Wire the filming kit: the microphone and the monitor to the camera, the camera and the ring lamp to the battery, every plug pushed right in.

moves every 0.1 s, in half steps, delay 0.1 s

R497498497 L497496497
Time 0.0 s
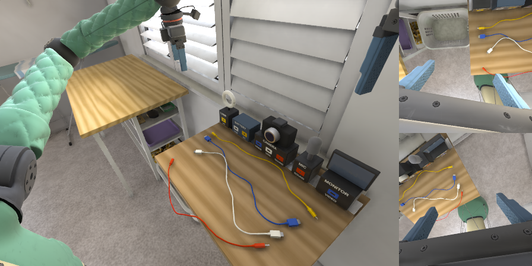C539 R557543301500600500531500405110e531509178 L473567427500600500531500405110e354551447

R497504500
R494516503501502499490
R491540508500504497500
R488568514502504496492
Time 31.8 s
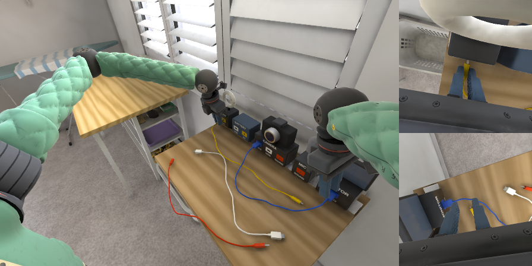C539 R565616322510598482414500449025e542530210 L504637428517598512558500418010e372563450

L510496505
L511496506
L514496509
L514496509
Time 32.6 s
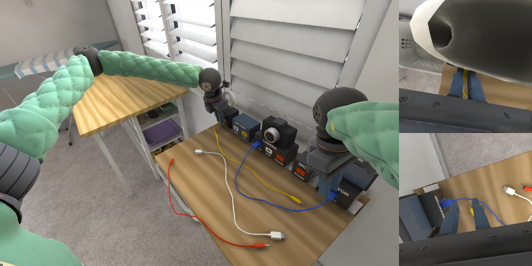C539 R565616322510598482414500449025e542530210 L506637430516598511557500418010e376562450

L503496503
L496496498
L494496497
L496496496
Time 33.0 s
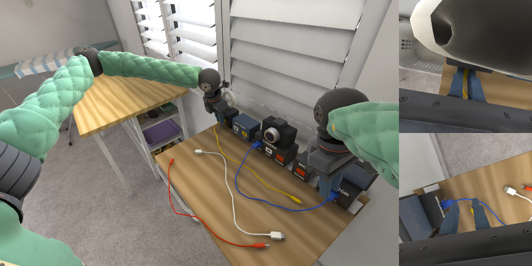C539 R565617322510598482414500449025e542530210 L506637430517598512557500418010e375562450

hold
hold
hold
hold
L499496499
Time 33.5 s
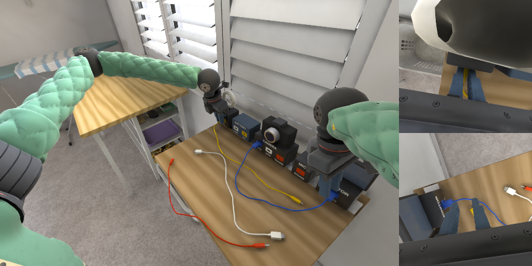C539 R565616322510598482414500449025e542530209 L506637430517598512557500418010e374562450

L501496499500500500512
hold
hold
hold
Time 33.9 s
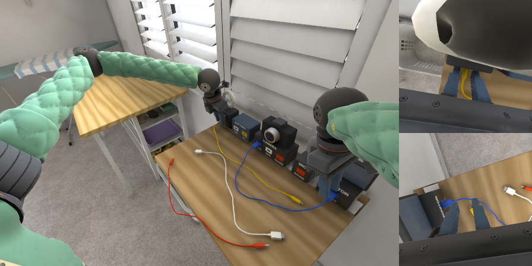C539 R565616322510598482414500449025e542530209 L506637430517598512557500418022e374562450

L499496499
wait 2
L496490496
L495482494e510490499
L491472490500498500500
L487466485500492500500
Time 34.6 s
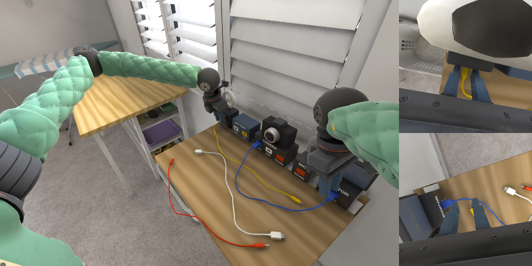C539 R565616322510598482414500449025e542530210 L506636429517598512557500418022e374562450

L483472481500482500500
L481480476500474500503
L483490472500468500500
L483496469500464500500
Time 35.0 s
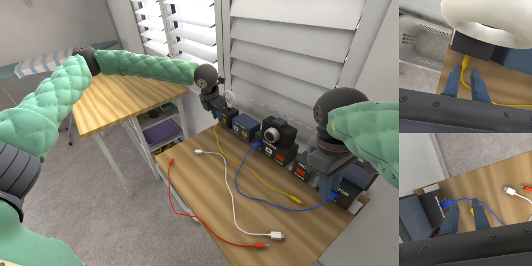C539 R565616322510598482414500449025e542530210 L503631426516598514566500425025e372561450

L483498469501462501500
L483498469500462500504e526488498
L482498471500462500500
L480498469500460500500
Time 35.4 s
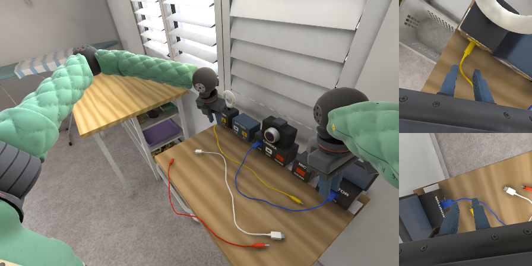C539 R565616322510598482414500449025e542530210 L500631420512598518583500445029e374560450

L480500469500460500500
L483498469500462500503
L483498469500462500500
L483498469500462500500e526488498
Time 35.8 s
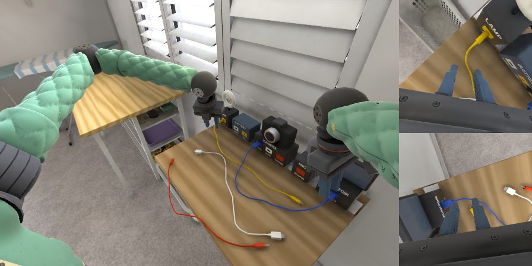C539 R565616322510598482414500449025e542530210 L496631415507598520596500470032e376559450

L482498468500462500500
L482498468500462500503
L482498468499462501500
L480500469499462501500
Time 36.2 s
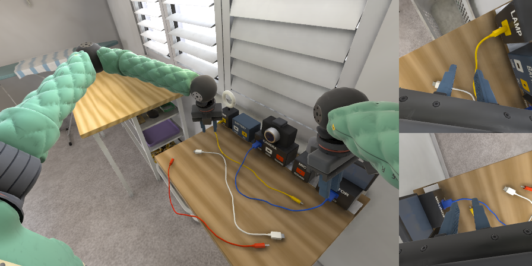C539 R565616322510598482414500449025e542530210 L493632409501598521600500497035e379558450

L482498468500462500500
L482498468500462500503e527492497
L483498469500462500500e523490498
L482500468500462500500e523494498
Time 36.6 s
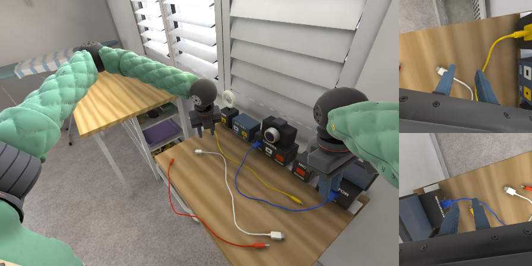C539 R565616322510598482414500449025e542530210 L489632403495598520597500525038e382557450

L482506468500460500500e521500500
L483512469500462500503e527498497
L483522472500464500500
L486526475500468500500
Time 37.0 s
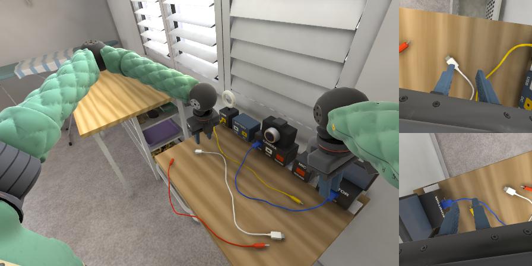C539 R565616322510598482414500449025e542530210 L486634397490598518586500550041e385556450

L488524481500476500500
L494516487500484500500
L496506493
hold
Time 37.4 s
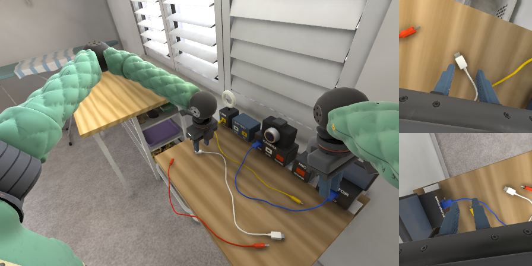C539 R565616322510598482414500449025e542530210 L484639393486598516576500565041e387557450

hold
hold
L499504496
L500514494
L500522494
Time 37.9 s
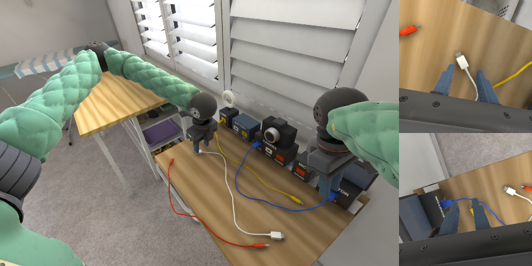C539 R565616322510598482414500449025e542530210 L484640393486598516576500565041e387558450

L500524497
L497520497
L499514499
L500504503500498500500
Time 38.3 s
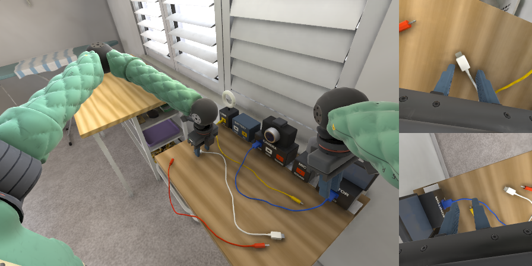C539 R565616322510598482414500449025e542530210 L484645392486598516576500565041e389559450

L502498511500494500500
L503496519500492500500
L506496524500492500500e503500500
L507496526501492499500e503498500
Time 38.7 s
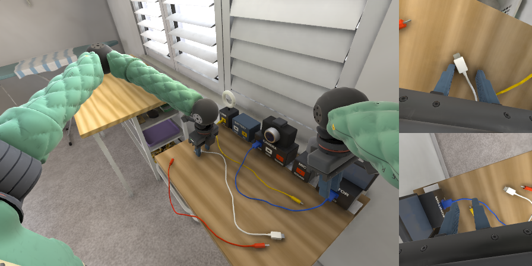C539 R565616322510598482414500449025e542530210 L485646395486598515573500568041e388560450

L510496526501490499500e507496499
L507498520500492500500
L506496513500494500500
L503496506
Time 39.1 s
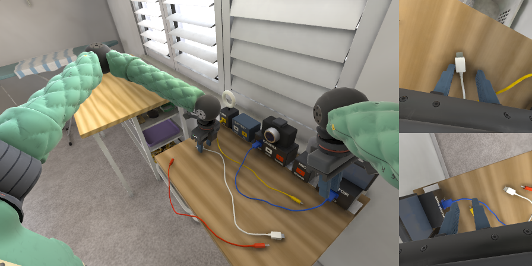C539 R565616322510598482414500449025e542530210 L486646400485598514569500572041e387560450

hold
hold
hold
L490496501
L481496503500500500460
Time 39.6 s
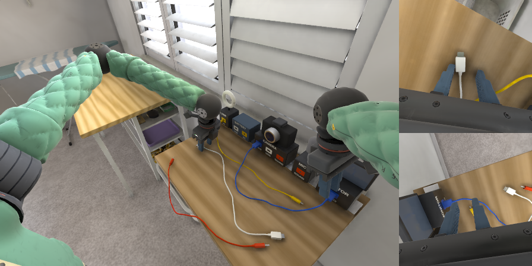C539 R565616322510598482414500449025e542530210 L487646401485598514568500573041e387560450

hold
L492498500
hold
hold
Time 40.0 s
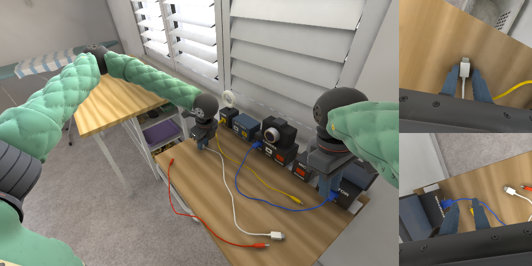C539 R565616322510598482414500449025e542530210 L485646402485598514568500573017e384561450

hold
hold
hold
hold
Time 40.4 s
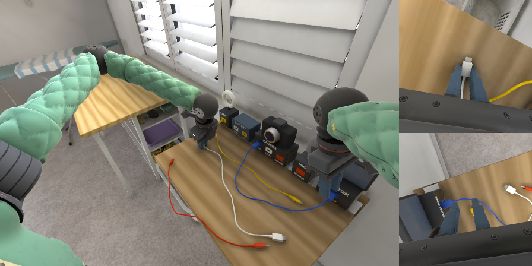C539 R565616322510598482414500449025e542530210 L484646402485598514568500573016e384561450

hold
L501490499500502500500
L501480499500508500500
L506462497500514500500
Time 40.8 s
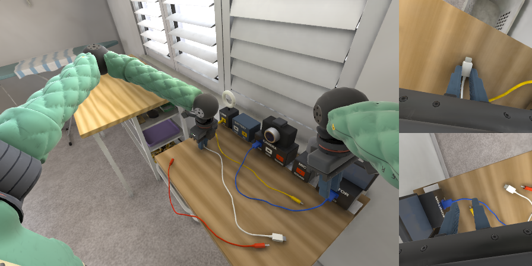C539 R565616322510598482414500449025e542530210 L485646402485598514569500573016e384561450

L509452498500520500500
L513452499500528500500
L517460501501534499500e516484497
L518476502501536499500e519484497
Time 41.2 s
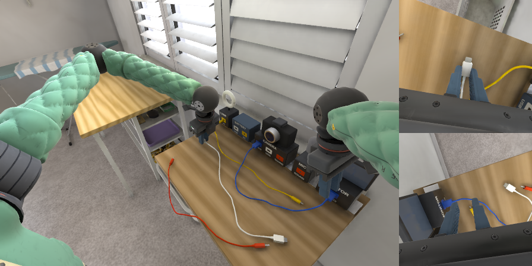C539 R565616322510598482414500449025e542530210 L487638402487598516578500563016e383559450

L518486502500538500500
L517492504500540500500
L517492504500540500500
L518492502500540500500
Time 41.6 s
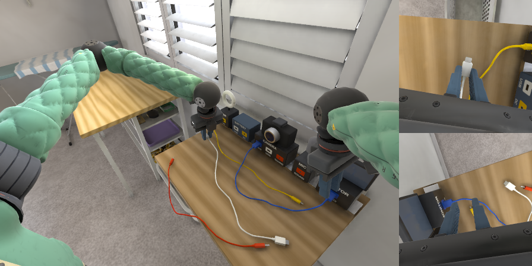C539 R565616322510598482414500449025e542530210 L490635403492598519592500540016e385557450

L518492502500540500500
L518494502501540499500
L518492502501538499500e514494498
L518492502500538500500e514492498
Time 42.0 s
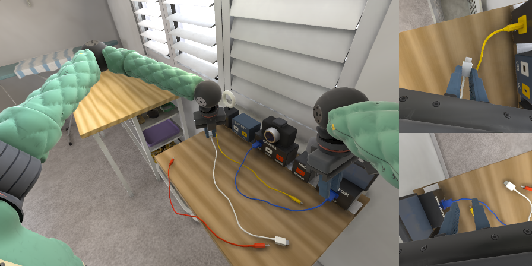C539 R565616322510598482414500449025e542530210 L494634404498598520599500512016e385557450

L518492502500538500500e514494498
L518494502500540500500
L517492501500540500500
L517492501500540500500
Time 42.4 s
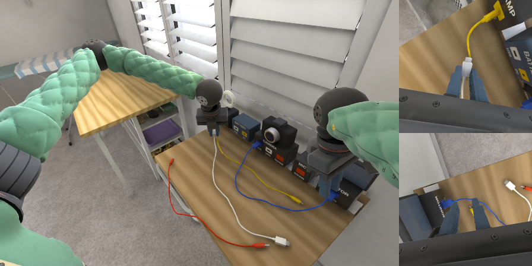C539 R565616322510598482414500449025e542530210 L498633405503598520599500484016e386556449

L517492501501538499500
L518492502501538499500
L518492502500540500500e510498499
L517492501500540500500e511494498
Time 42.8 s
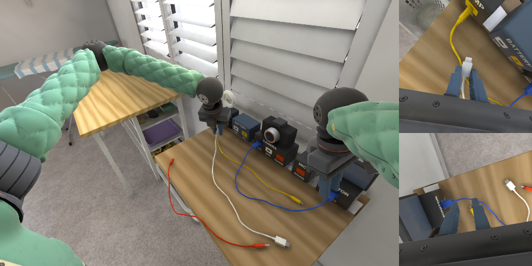C539 R565616322510598482414500449025e542530210 L502632406509598519591500458016e385557450

L518492500500540500500
L517494501500538500500
L518496502500536500500
L518502505500532500500
